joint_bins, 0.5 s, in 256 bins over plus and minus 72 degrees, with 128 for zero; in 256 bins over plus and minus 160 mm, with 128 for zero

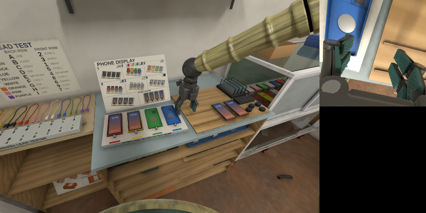R joints 142 26 33 115 -51 -52 35, 659 -136 931, 0 0 -100, 29 -96 0, 77. Torso joints 533. Base. Camera 135 0 1391, 76 0 -65, 1 -100 0

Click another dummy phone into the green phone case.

133 146 116 125 121 121 109 175 128 128 128 128
